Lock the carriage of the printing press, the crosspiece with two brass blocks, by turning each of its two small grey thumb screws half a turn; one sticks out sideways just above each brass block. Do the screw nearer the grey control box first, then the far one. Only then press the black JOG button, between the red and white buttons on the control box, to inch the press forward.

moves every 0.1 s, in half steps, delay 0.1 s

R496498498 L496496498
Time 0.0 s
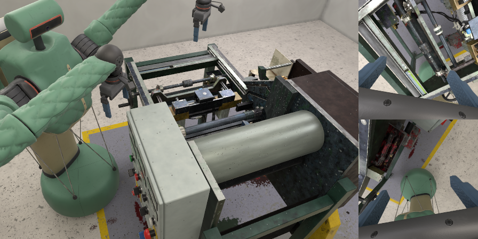C545 R445680444500600500460500408110e369644345 L529663557500600500460500408110e461636660

R496492498 L496490498
R496478498e506486501 L496478498e507480490
R496460500e508470502 L496460498e507462490
R496448500e508458502 L496446500e507452490
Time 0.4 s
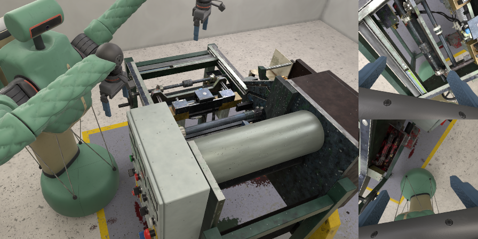C545 R445676444500600500460500408110e369640346 L529659557500600500460500408110e460633660

R496450500e508460502 L496448500e509454491
R498454499e509462500 L496452498e509454491
R498464499e510464498 L498462499e509456491
Re507480499 L498480499e508472493
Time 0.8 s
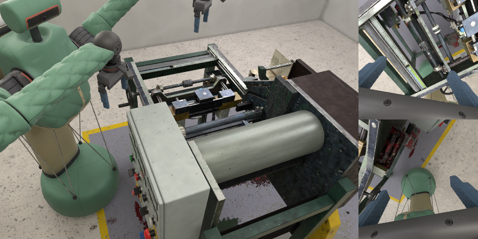C545 R445668445500600500460500408110e369633346 L528650557500600500460500408110e460626660

hold
R496498498
hold
hold
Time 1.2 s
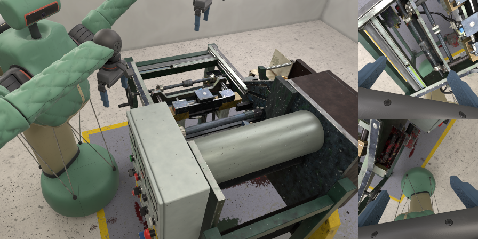C545 R445667444500600500460500408110e369630346 L529649557500600500460500408110e460622660

L494516486493478496500e514522503
L491542473486454493500e518544513
L487566463478432491500
L484578455470418492460e511564528
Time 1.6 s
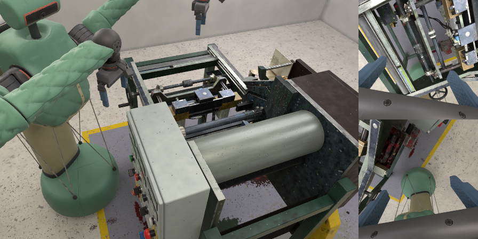C545 R445667444500600500460500408110e369630346 L528657553505600492487493401110e462629663

L479584447465412494460
L477586447464414496460
R496498498 L472584444462418499460
L468586442460420505460e500532513
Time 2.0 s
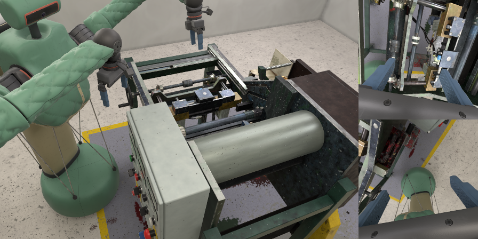C545 R445667445500600500460500408110e369630345 L524675542518595475545469416062e462641670

L466582441457422515472
L462580441455422525500
L460572445453422537500
L462562450450426547500e507530504
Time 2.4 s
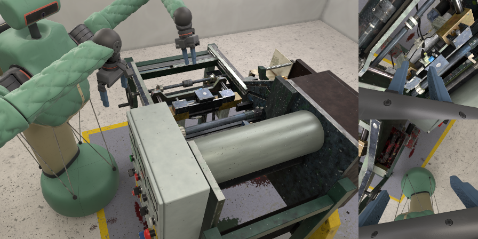C545 R445667444500600500460500408110e369630345 L518690532523589461581460456034e462646672

L464548456451428554500e505526504
L465540458453432559500e505532507
L467532464453436564500e503534508
L470528465451438568500e498536513
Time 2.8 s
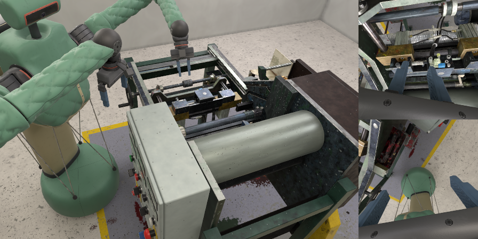C545 R445667444500600500460500408110e369630345 L510702522513578439598498518034e461654675

L473522469453442568500e496536513
L475518470453444568500e497538512
L475516470452446570500e497538512
L476514472451448572500e495534511
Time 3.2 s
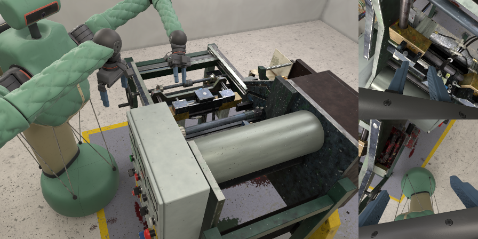C545 R445667445500600500460500408110e369630345 L506706516508559419572553546034e459663679

L479512474451450574500e496526507
L481510475449452573500e499522506
L482506478449458568500e504518500
L479506479450462567500
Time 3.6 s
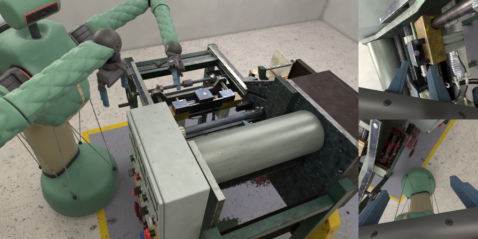C545 R445667445500600500460500408110e369630345 L502709511514532406518592534034e457667681

L484504483457468557500
L486500484464474547500e519518489
L488500488471480537500e516538494
L490502493475486528500e512540497
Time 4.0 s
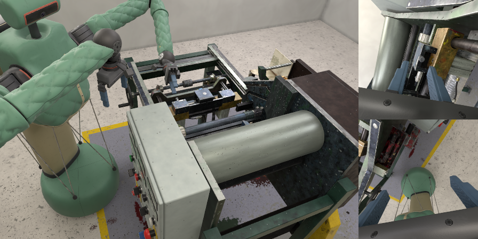C545 R445667444500600500460500408110e369630345 L500710508525513404479598508034e459670680

L493498496486492515500e511526492
hold
hold
hold
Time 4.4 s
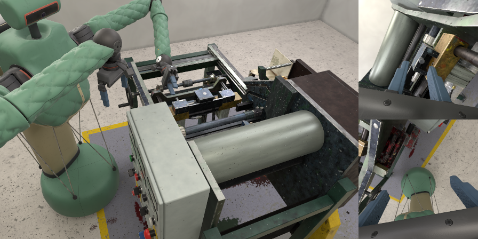C545 R445667445500600500460500408110e369630345 L500711508527509404473596501034e460673680

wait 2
L496496498
L495494497
hold
L495494497
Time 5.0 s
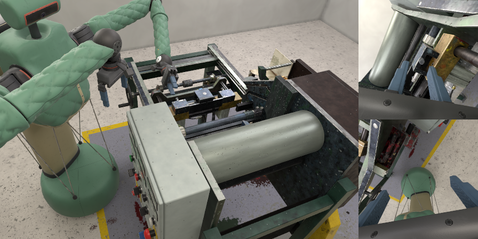C545 R445667445500600500460500408110e369630345 L500710508527509404473596501034e460673680

hold
hold
L502506477e533502474
L510514456e556504454
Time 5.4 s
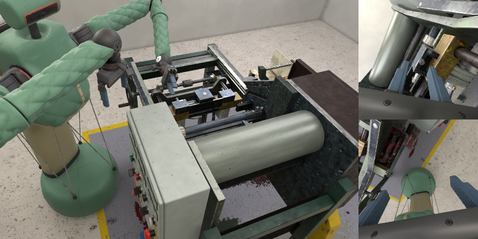C545 R445667445500600500460500408110e369630345 L499710507527509404473596501034e460673680

L515518447e563506444
L513512455e551502449
L507504468
L502496479
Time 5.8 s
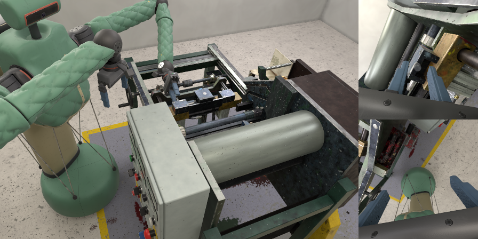C545 R445667444500600500460500408110e370630346 L503714497527509404473596501034e471673670

hold
hold
hold
L498496499500500500466
hold
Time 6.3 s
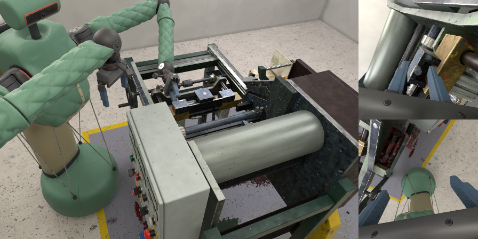C545 R445667445500600500460500408110e369630346 L503714496527509404473596501034e472672668

L496496498
hold
hold
hold
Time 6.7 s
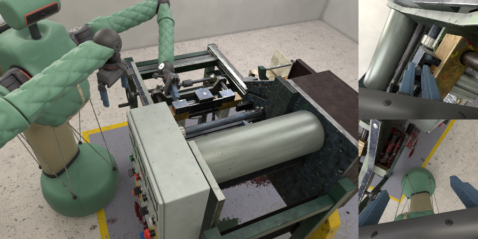C545 R445667445500600500460500408110e369630346 L503714496527509404473596501013e472672668

L496496498505502480500
L496496498516504450500e508494493
L496496498523508420500
L496496498529510399500
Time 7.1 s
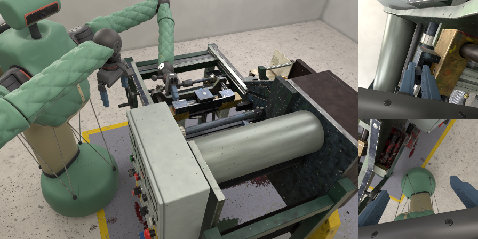C545 R445667444500600500460500408110e369630346 L503714496528509404495600508013e473672668

L496496498531510391500e515450474
L496496498533510387500
L496494498533510387500e516434468
L497494496531510386500
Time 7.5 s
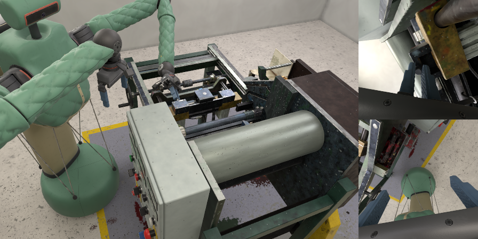C545 R445667444500600500460500408110e369630345 L503714496528510404573563528012e474659664

L495494496531512386500
L495494496529514385500e516464468
L495494496532514384500e511486481
L495494497531514386500e508506493
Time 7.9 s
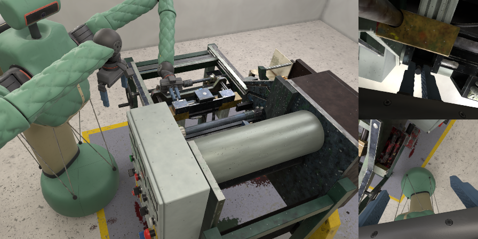C545 R445667445500600500460500408110e370630346 L503714496529509405595485527013e475650660

L495494497531514386500e508508493
L495494497531514386500e507510495
R496498498 L493494496532512389500e507510495
L493494496532512393500e507508495
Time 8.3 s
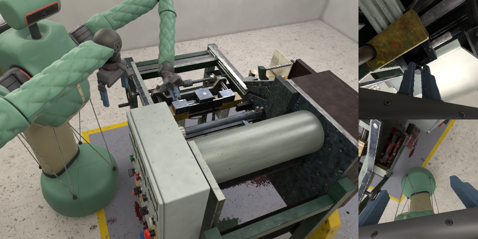C545 R445667445500600500460500408110e369630346 L504714496528509405556417509013e475650659

L493494496530512403500e506506496
L493496496523510422500e507506495
L495496497515506447500e507506495
hold
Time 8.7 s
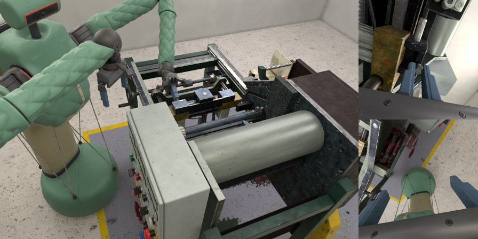C545 R445667444500600500460500408110e369630345 L503714496528508404503400492013e475651660

L497496496
hold
hold
L497496496503502499521
hold
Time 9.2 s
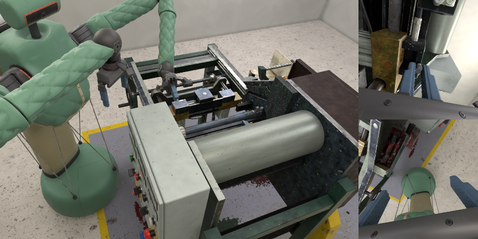C545 R445667445500600500460500408110e369630345 L503714496528508404500400492018e475651660

hold
hold
L493494514497498510500e491530518
L486486538492498525500e462574564
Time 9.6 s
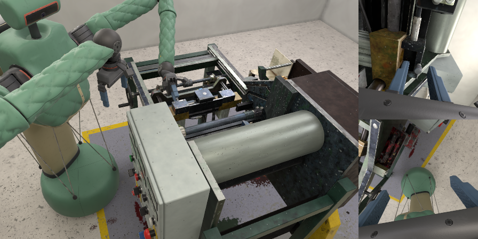C545 R445667444500600500460500408110e370630346 L503714496527509404502400491034e474652661

L490484553488496539500e444606588
L504484551484496546500
L515488538482494551500
L521490530483494554500
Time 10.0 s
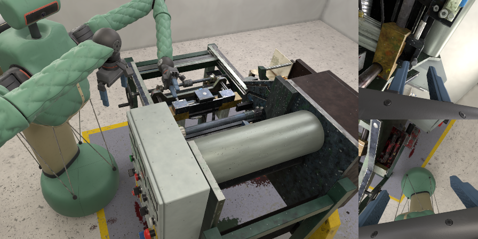C545 R445667445500600500460500408110e369630345 L503711506528507404533406502034e463670677

R498500495 L531492524480494559500
R497498496 L542494523476494566500
L548496521474492567500
L548496519473492569500e502520501
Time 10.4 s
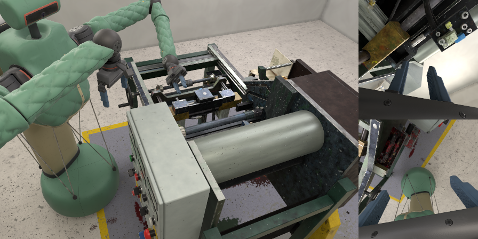C545 R445667444500600500460500408110e369630345 L512711512529505405570431518034e458680681

L548494519473492569500
L549494517475492570500
L551496518474492572500
L553494519473492574500
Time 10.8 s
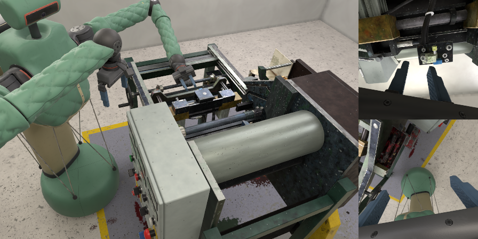C545 R445667444500600500460500408110e369630345 L523710516533503406592477531034e458682682

L554496522471492577500
L556496523470490579500e512488488
L557496524471490582500
L557496521472492580500
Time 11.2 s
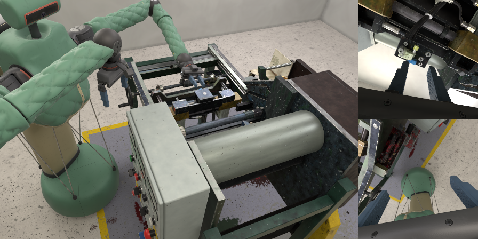C545 R445667444500600500460500408110e369630345 L535710521537503407587535536034e458680681

L557498521472492580500
L557496521470490579500
L557496524470490579500
L554496522472490575500
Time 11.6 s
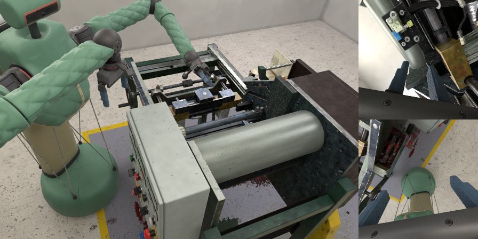C545 R445667444500600500460500408110e369630345 L547711525540506408551582527034e460676680

L547496518476492568500e521470479
L538496514480494555500e516480486
L519498507490496531500e516492486
L504496502e512500490
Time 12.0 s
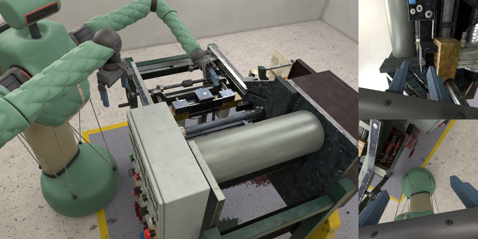C545 R445667444500600500460500408110e369630345 L555711528541508409516597516034e462673678

hold
hold
hold
L508506479
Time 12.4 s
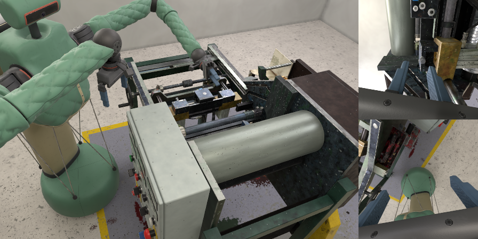C545 R445667444500600500460500408110e369630345 L555710528541508409516597516034e462673678

L517516461
L521516452
L516510459
L510502469
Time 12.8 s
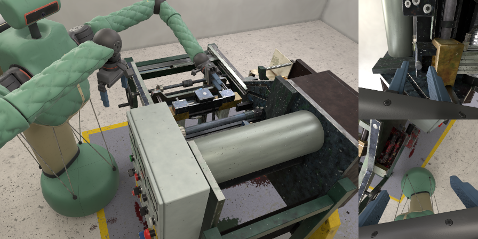C545 R445667444500600500460500408110e369630345 L559714520541509409516597516034e469674672

L505498480
L500496491
hold
hold
